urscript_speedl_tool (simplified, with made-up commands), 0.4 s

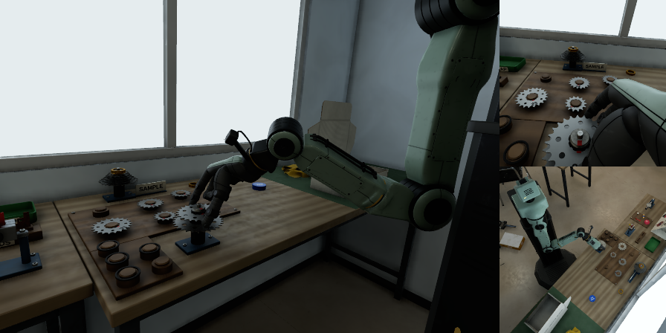R -100 251 605, -46 86 -22, -45 -1 89, 64, tips 19 0 149, 19 111 150, 8 54 76, -14 52 68. Base. Camera 331, 1 23 97, 100 -6 0

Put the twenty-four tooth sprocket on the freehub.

speedl(in_tool([-0.007, 0.000, 0.014, 0.00, 0.00, 0.00]), a=5)
rq_move(148)
set_thumb([0.000, -0.009, -0.001])
set_index([0.000, 0.010, -0.001])
set_middle([0.000, 0.000, 0.000])
set_ring([0.000, 0.000, 0.000])
set_base([0.000, 0.000, 0.000])
